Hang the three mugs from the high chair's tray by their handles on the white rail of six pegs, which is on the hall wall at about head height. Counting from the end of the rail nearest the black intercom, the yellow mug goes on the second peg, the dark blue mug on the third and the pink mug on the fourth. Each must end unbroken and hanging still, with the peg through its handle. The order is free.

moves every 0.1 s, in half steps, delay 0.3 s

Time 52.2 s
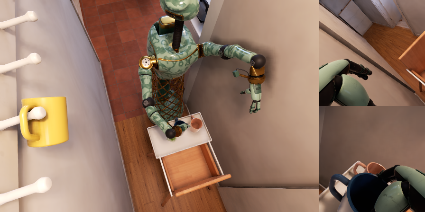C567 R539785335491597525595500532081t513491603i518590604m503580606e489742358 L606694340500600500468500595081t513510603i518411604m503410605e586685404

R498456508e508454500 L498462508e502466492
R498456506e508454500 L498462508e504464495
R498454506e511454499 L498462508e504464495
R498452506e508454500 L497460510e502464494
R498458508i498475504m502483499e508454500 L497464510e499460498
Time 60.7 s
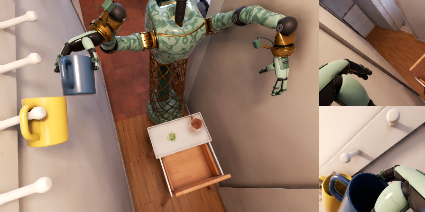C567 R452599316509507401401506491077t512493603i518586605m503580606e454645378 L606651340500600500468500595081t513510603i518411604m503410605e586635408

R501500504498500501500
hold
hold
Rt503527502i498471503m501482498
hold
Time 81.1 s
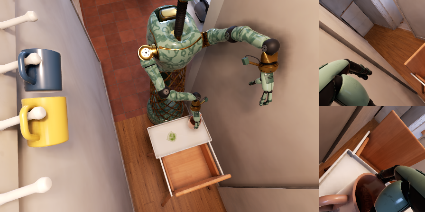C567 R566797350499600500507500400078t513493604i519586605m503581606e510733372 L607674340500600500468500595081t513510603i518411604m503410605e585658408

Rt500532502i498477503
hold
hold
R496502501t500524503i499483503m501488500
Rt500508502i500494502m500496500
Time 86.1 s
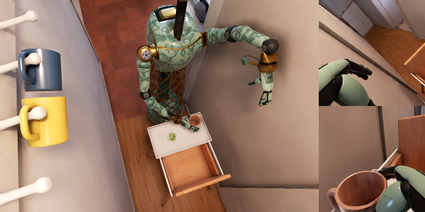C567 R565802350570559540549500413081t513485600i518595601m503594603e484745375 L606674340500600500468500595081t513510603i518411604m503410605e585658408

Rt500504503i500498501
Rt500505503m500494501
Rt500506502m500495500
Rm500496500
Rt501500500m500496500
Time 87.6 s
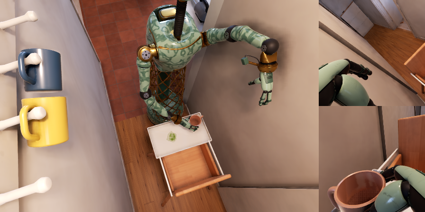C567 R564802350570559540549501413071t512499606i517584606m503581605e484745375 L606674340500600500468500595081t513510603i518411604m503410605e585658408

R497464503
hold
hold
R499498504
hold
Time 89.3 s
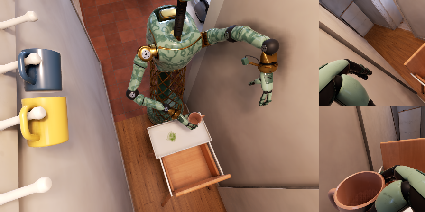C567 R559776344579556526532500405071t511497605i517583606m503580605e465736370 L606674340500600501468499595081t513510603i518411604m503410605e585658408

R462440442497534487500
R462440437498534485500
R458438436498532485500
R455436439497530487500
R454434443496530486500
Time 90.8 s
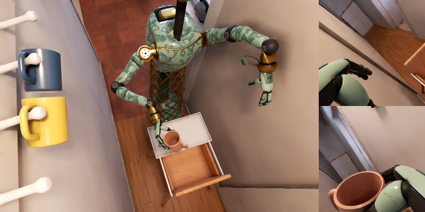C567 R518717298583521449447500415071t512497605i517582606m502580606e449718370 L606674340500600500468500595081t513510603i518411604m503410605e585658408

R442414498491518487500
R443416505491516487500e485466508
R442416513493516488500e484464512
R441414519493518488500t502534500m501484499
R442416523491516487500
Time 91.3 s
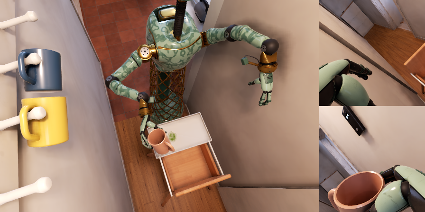C567 R502693294574508433433502426071t512497605i517582606m502580606e444708372 L606674340500600500468500595081t513510603i518411604m503410605e585657408

R443418526491516489500
R442420529489516489500
R442422536489516487500e492480514
R444424544489516487500e491478516
R445428549489518487500
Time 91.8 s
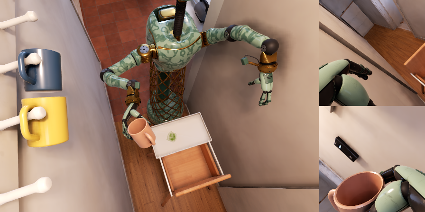C567 R484670298563496423423506437071t511497605i517582606m502580606e439700377 L606674340500600500468500595081t513510603i518411604m503410605e585657408

R445434555487518486500
R447440562485516485500
R449448571485518485500
R451456580483520485500
R455460585482518484500
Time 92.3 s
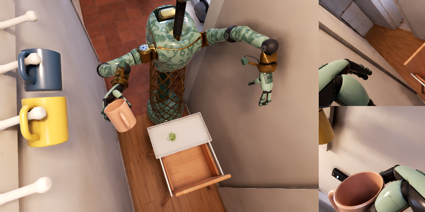C567 R467650310549481415415511449071t511497605i517582606m502580606e436695382 L606674340500600501468499595081t513510603i518411604m503410605e586658408

R455464587482518484500
R456464583482520484500
R460462576482520484500
R469456560483516487500e504486501
R477448543486512492500e508474494
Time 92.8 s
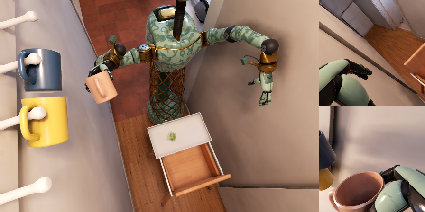C567 R452637331529462412409517462071t511497605i517582606m502580606e432695389 L606674340500600501468500595081t513510603i518411604m503410605e586658408

R486436529491508495500
R494430513
R498426506
R499424504
R496430505
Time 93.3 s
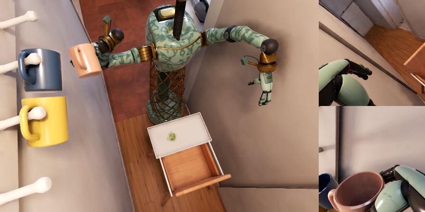C567 R443624345513449415407522472071t511497605i517582606m502580606e434689388 L606674340500600500468500595081t513510603i518411604m503410605e586658407

R498438506
R499452504
R501468504
R501482504
R501490504
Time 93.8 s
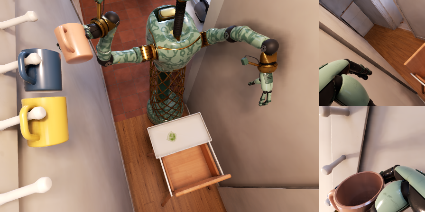C567 R441605345513449415407522472071t511497605i517582606m502580606e443674384 L606674340500600500468500595081t513510603i518411604m503410605e586658408

hold
R503498503498500499500
hold
hold
R493486510
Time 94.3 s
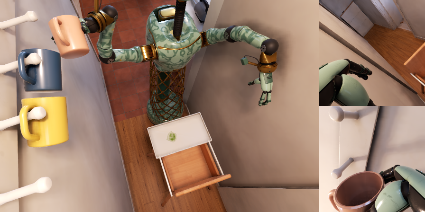C567 R441600345513449415406522473071t511497605i517582606m502580606e445671384 L606674340500600500468500595081t513510603i518411604m503410605e586658408

R484474514496500501500
R476466518
R470462519495502503500t503533500i499482502
R476472512
R486486504
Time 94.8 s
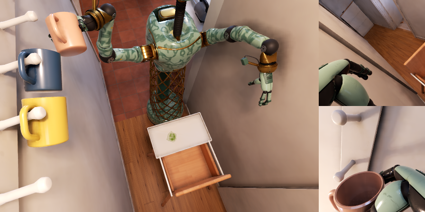C567 R439598346513448416407522472071t511497605i517582606m502580606e446669385 L606674340500600501468500595081t513510603i518411604m503410605e586658408

R495494503498500499500
hold
hold
hold
hold
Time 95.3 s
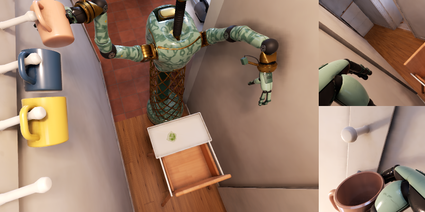C567 R433592348513446417406520472071t511497605i517582606m502580606e447666387 L606674340500600500468500595081t513510603i518411604m503410605e586658407

R503496505498500499500
R501496504
R496498501
R492498500
R491500502
R493500502
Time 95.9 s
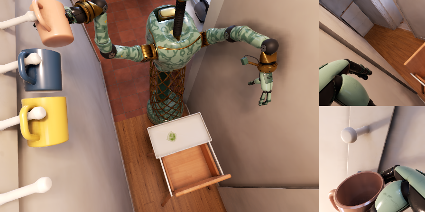C567 R433592348513446417406520472071t511497605i517582606m502580606e447666387 L606674340500600500468500595081t513510603i518411604m503410605e586658408

R493498502t502532500i500482502m502484500
R491498502
R491500502
R494500500
R494500500
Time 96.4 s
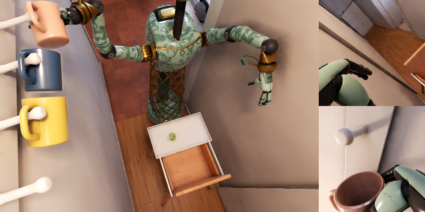C567 R430592347513446417406521472071t511497605i517582606m503580606e447666387 L606674340500600500468500595081t513510603i518411604m503410605e586658408

R492500500
R492500500
R491500502
R491500502
R491498502
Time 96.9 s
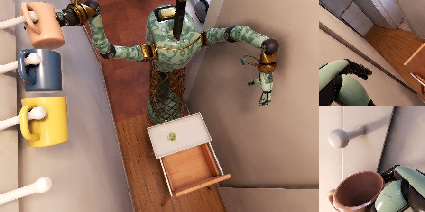C567 R427593345513446417406520472071t511497605i517582606m503580606e446667387 L606674340500600500468500595081t513510603i518411604m503410605e586658408

R493500502
R500502500
R504504499
R506506500t504532500m500483499
R504506501
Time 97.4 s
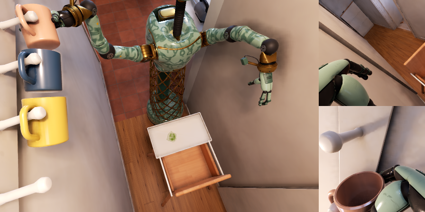C567 R424593345513446417406521472071t511497605i517582606m503580606e446667388 L606674340500600500468500595081t513510603i518411604m503410605e586658408

R503504503
hold
hold
hold
Rt501518502i500490502m500491500
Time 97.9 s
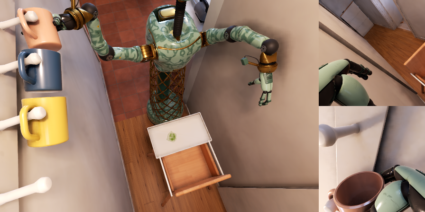C567 R425595344513446417406520472071t512497605i517582606m503580606e444669387 L606674340500600501468500595081t513510603i518411604m503410605e586658408

R501500504t500502500i500499500m500499500
Rt500499500i500501500m500501500
Rt500498499i500502499m500503500
Rt500498499i500503499m500504500
Rt500495498i500507497m500510499
Rt500492496i501512494m501510497
Ri501512494
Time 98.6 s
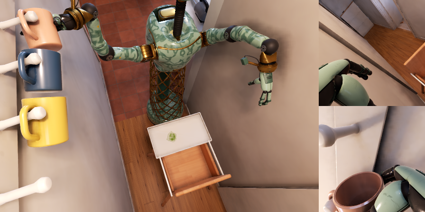C567 R425595344513446417406521472077t512494604i517586605m503582606e444669387 L606674340500600500468500595081t513510603i518411604m503410605e586658408

Rt500496498i501507496m501504498
Ri500503498m500502499
R502500507
R501502511i500500499e500504492
R501508517
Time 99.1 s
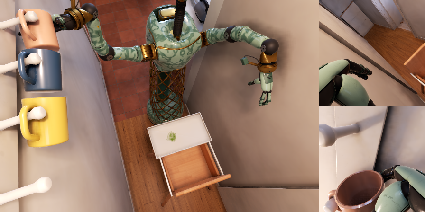C567 R425595344513446417406520472081t512486601i518593603m504593604e444669387 L606674340500600500468500595081t513510603i518411604m503410605e586658407

R501514525
R498522535
R498532543
R500542544
R506552539
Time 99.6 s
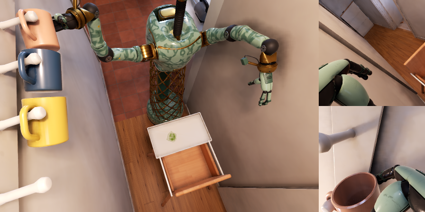C567 R425598347513445417406520472081t512486601i517590604m503594603e443671386 L606674340500600500468500595081t513510603i518411604m503410605e585658408

R513562529
R522572519
R523568513
R518550509
R511530505
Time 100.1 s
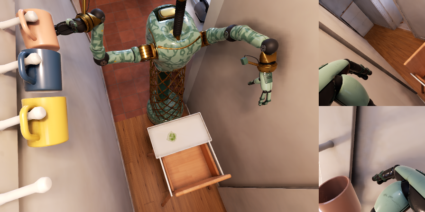C567 R426612357512445418406520472081t512486601i517590604m503594603e435683389 L606674340500600500468500595081t513510603i518411604m503410605e586658408

R505512504
hold
hold
hold
hold
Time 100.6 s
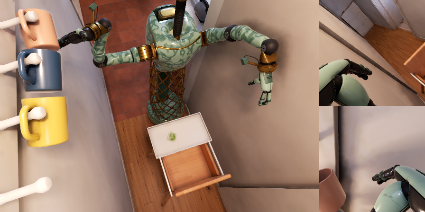C567 R429622358513445417406520472081t512486601i517590604m503594603e430693393 L606674340500600500468500595081t513510603i518411604m503410605e586658408

R503498505
R504498507
R505500505
hold
hold
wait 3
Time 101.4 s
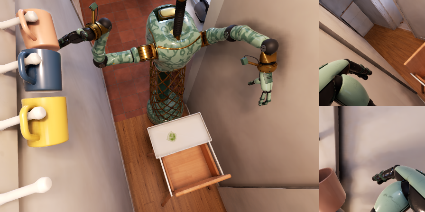C567 R429622358513445417406520472081t512486601i517590604m503594603e430693393 L606674340500600500468500595081t513510603i518411604m503410605e586658408

hold
hold
hold
hold
hold
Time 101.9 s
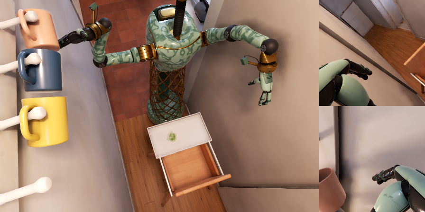C567 R429622358513446417406521472081t512486601i518590604m503594603e430693393 L606674340500600500468500595081t513510603i518411604m503410605e586658408

hold
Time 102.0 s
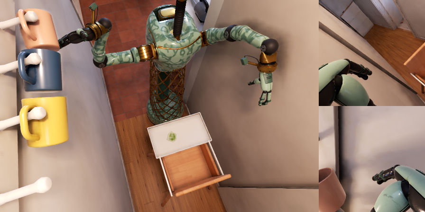C567 R429622358513445417406521472081t512486601i518591604m503594603e430693393 L606674340500600500468500595081t513510603i518411604m503410605e586658408

hold
hold
hold
hold
hold
hold
hold
hold
hold
Ri500502499
done
